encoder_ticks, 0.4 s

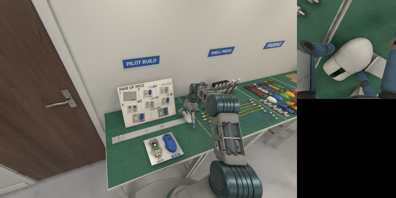R joints 75 -65 49 69 0 62 -97, 584 -251 18, 0 0 -100, 6 100 0, 74, tips 0 -46 158, 124 0 138, 0 46 158, -124 0 138. Torso joints 526. Base. Camera 24 150 707, 76 -11 -64, -15 -99 0
2907,1310,2605,2834,2047,2755,946,74,0,-46,158,124,0,138,0,46,158,-124,0,138,526,0,0,2048

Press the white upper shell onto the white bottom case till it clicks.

2909,1308,2609,2831,2047,2752,945,63,0,-40,158,124,0,138,0,41,158,-124,0,138,525,0,0,2048
